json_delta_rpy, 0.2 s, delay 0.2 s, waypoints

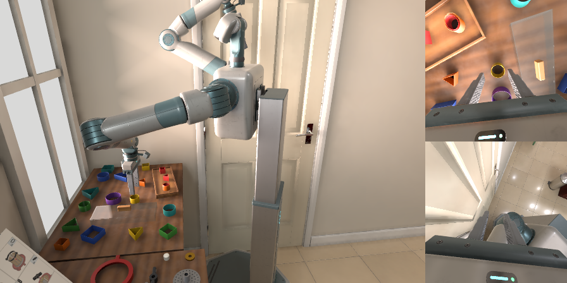R 107 -312 736, -32 -26 -91, -63 77 0, 41. L 532 187 78, 2 1 -100, -29 96 0, 64. Base. Camera -245 1166 807, 31 -87 -38, -94 -33 -2

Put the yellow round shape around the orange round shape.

{"right": {"position": {"x": 0.2, "y": -0.5, "z": -0.1}}, "left": {"position": {"x": 2.7, "y": 8.7, "z": -10.2}, "rotation": {"roll": -0.4, "pitch": 0.8, "yaw": 0.7}}, "base": {"forward": -0.4, "left": 0.0, "turn_left": -0.1}}
